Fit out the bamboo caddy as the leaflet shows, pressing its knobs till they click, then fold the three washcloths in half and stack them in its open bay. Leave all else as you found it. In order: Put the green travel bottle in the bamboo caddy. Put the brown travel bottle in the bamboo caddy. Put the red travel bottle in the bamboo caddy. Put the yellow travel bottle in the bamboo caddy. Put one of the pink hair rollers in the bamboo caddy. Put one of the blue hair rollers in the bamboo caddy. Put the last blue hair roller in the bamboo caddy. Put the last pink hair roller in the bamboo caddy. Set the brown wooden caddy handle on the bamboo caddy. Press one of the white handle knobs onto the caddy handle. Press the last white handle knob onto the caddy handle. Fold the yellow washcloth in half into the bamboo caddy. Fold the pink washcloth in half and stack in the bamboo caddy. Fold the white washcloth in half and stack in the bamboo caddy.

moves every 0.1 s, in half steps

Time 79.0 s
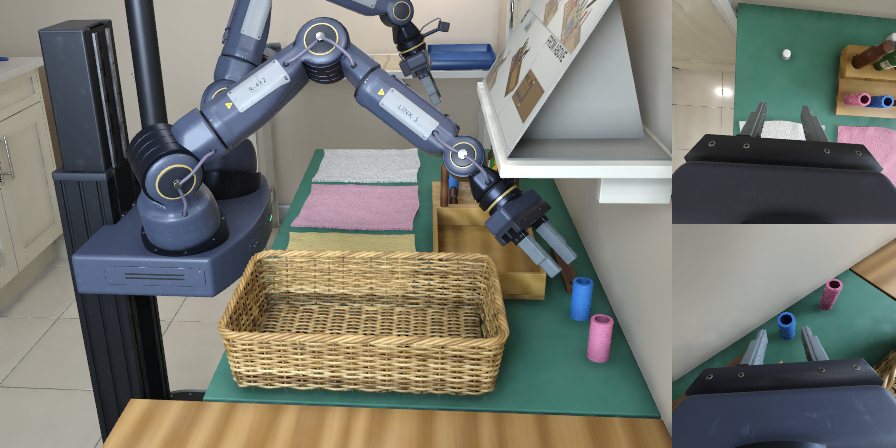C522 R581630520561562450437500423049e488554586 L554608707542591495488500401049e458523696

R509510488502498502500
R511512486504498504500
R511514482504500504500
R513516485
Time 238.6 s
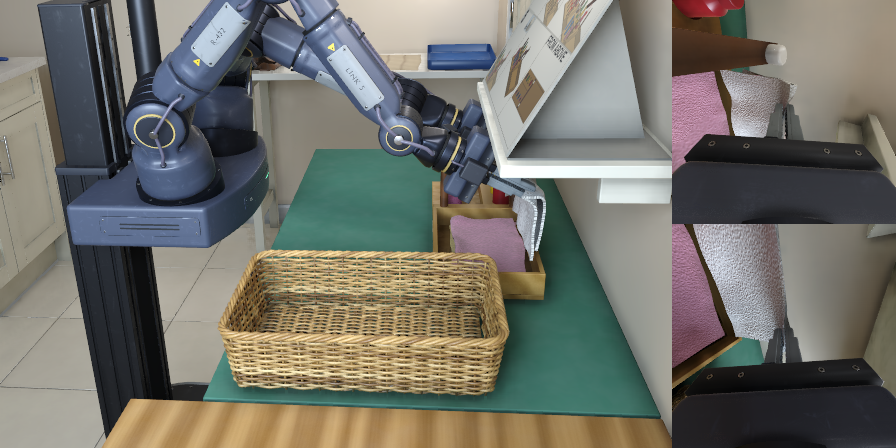C522 R573605539589543489543410495004e473516550 L578606584589544489543410494004e455543598

R544498498498500494500 L544500498498500494500
R538498498 L538500500
R532500497 L532500499
R524506499500500502500 L524506499500500502500
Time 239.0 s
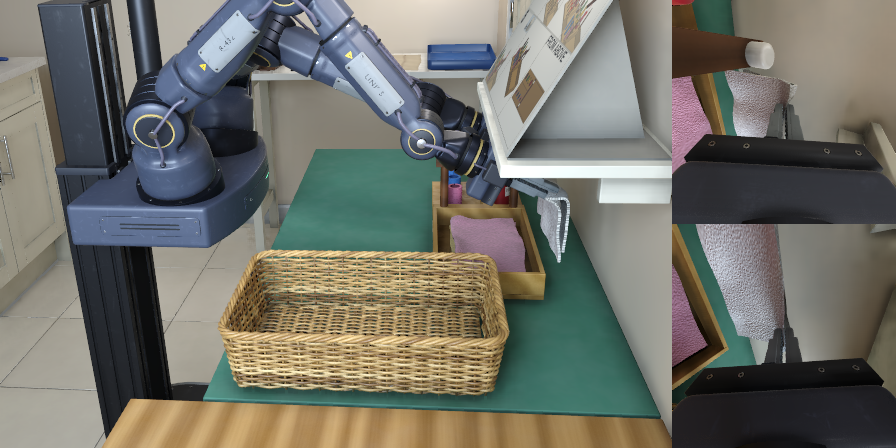C522 R581606538590542489542409495004e478520551 L586606583590542489542409495004e462548599

R516510501502500506500 L516510501500500506500
R508510500502500506500 L508510502500500506500
R502508502500500504500 L502506502500500504500
R498504502 L500504502500500502500
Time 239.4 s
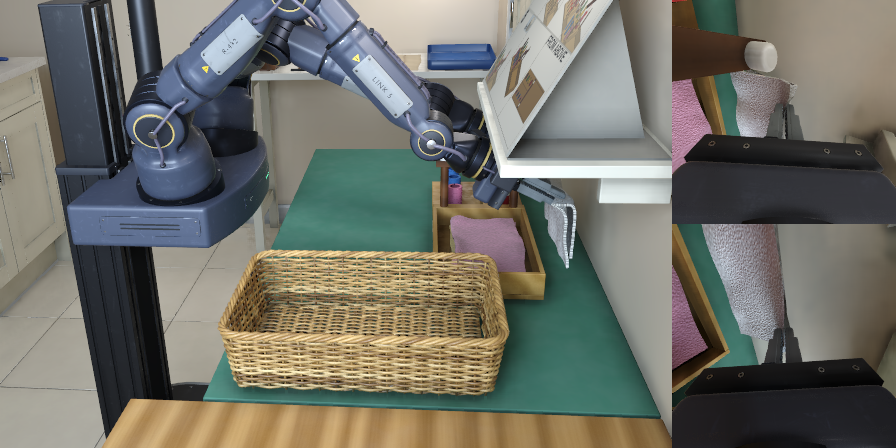C522 R583609538588546489546411494004e479522551 L588609583588546489546411494004e466548601

R498500502
R498498502500500500500
L498498502500500500500
hold
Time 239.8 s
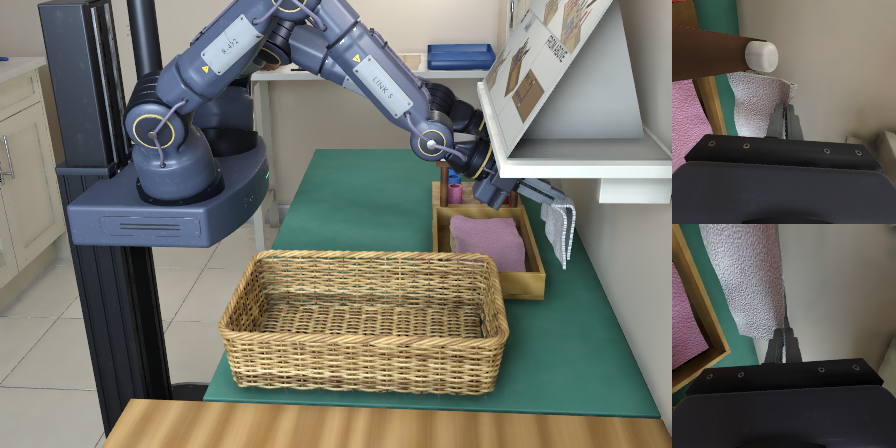C522 R583609538588546489546411494004e480522551 L588609583588547489546412494004e467548601

hold
hold
hold
hold
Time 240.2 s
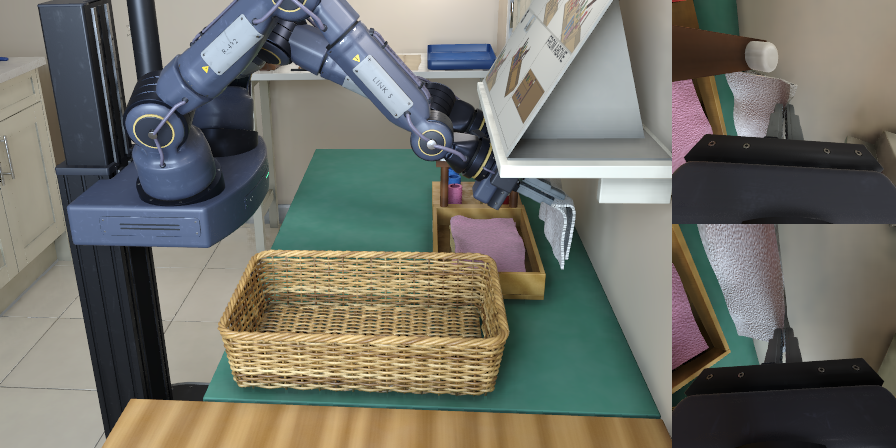C522 R583609538588546489546411494004e480522551 L588609583588547489547412494004e467548601

hold
R496502502500500502500 L496502502500500502500
R492506502500500504500 L492506504500500504500
R486510503502500506500 L486508505502500506500
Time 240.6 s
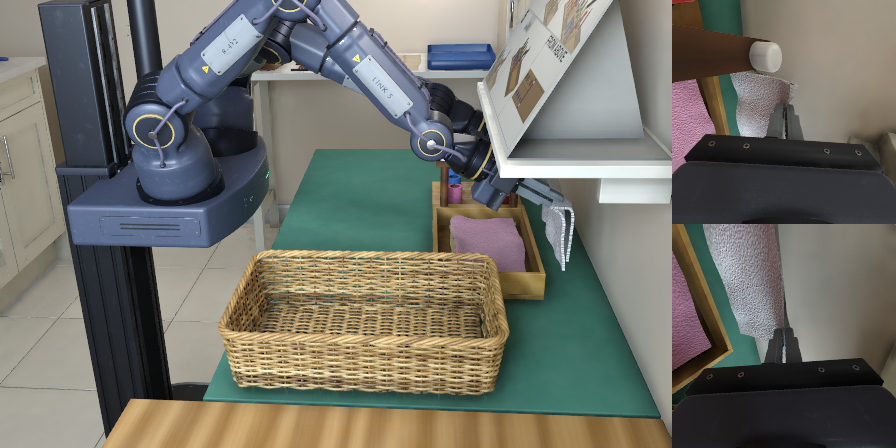C522 R582610538587548489548412494004e480522551 L588610583587549489548413494004e467547602

R480512505502500510500 L478512505502500508500
R472510505501500512500 L470510505502500510500
R466506506501500512500 L464506506501500512500
R460506508501500512500 L462504506501500512500
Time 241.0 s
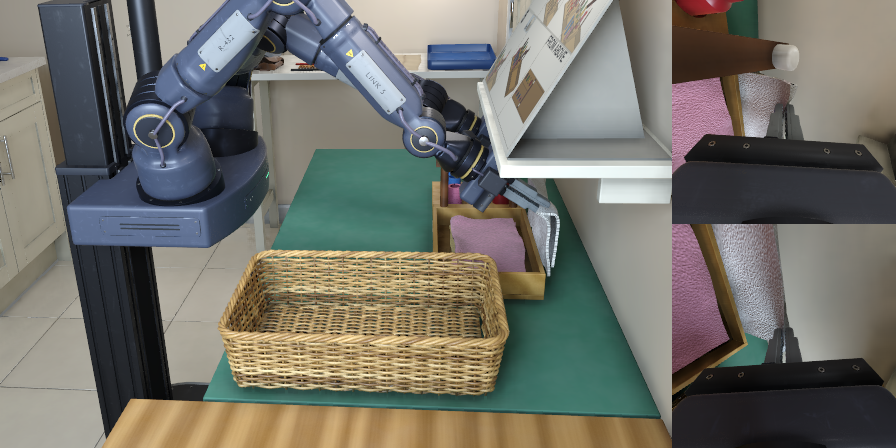C522 R576612539583555490555417493004e477520551 L581612584583555490555417493004e465543603

R458506508501500512500 L458508506501500514500
R458510506499500512500 L456510506501500514500
R458510506499500512500 L458512506499500512500
R456514508501500512500 L458514508500500510500
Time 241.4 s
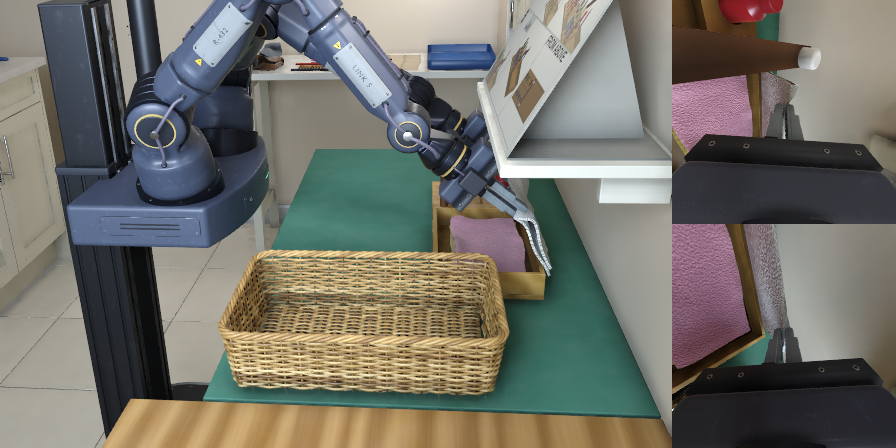C522 R567615540578562490562422493004e474516552 L572615585578562490562422492004e462536605

R456516508501500512500 L458516508502500510500
R458520506502500510500 L458520506502500510500
R460522506502500508500 L460524506502500510500
R462524506502500508500 L462526506502500510500
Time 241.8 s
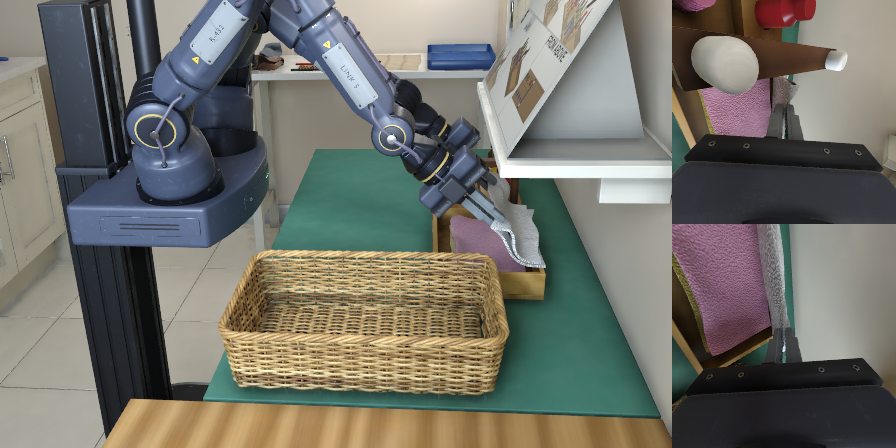C522 R558619541573567491567426491004e472514552 L564620586573567491567426491004e459534605

R466524506500500508500 L466524506502500508500
R468526507500500508500e504504496 L468526507500498508500
R470526505502500508500 L470526507500498508500
R470528505502500508500 L472528505502500508500
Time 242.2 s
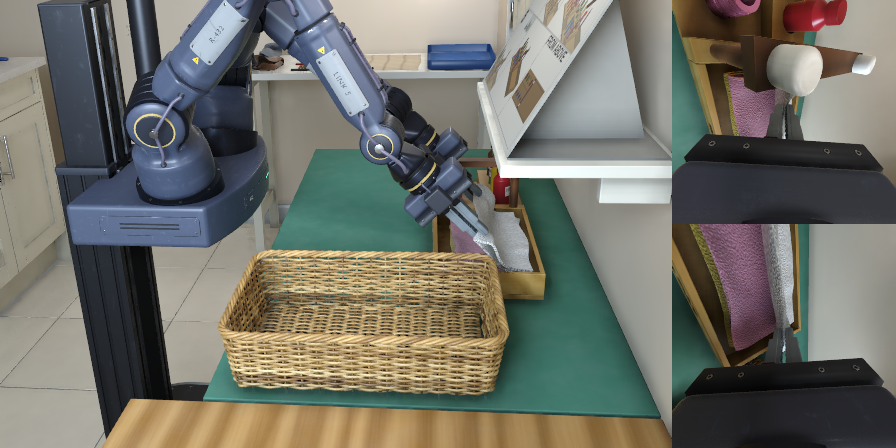C522 R552625542570571492571430491004e472515551 L558625587570571492571430492004e458533604

R474526505500500508500 L474526505502502506500
R476526505500500506500 L476526505500500506500
R478526505500500504500 L478526505500500506500
R480524503500500504500 L480526503
